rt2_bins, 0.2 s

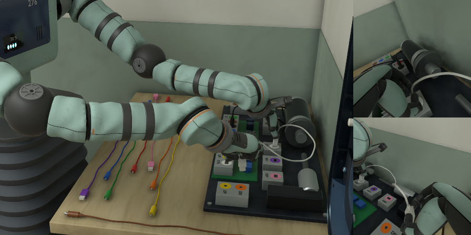R 623 13 976, -14 52 -85, 92 38 8, 6, tips 14 26 90, 15 50 92, 5 38 53. L 637 293 911, 38 10 -92, 26 -97 1, 0, tips 15 -30 90, 16 -48 91, 5 -36 62. Base. Camera 875 -904 1484, -37 84 -40, 91 41 1

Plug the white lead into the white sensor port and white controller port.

0 128 128 128 128 128 128 255 128 128 128 128 128 128 128 128 128 128 128 128 128 128 128 255 128 128 128 128 128 128 128 128 128 128 128 128
